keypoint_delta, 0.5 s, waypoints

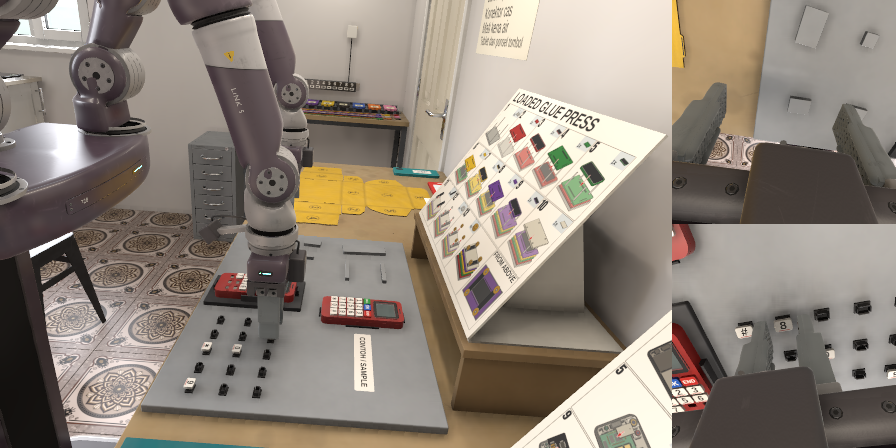R -68 390 543, 0 100 0, -3 0 -100, 24. L -76 331 899, 1 100 0, -3 0 -100, 94. Base. Camera 1274, 3 39 92, 100 -7 0

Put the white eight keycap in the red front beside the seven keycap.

R500512501500501501500501501 L500500500 B500500500
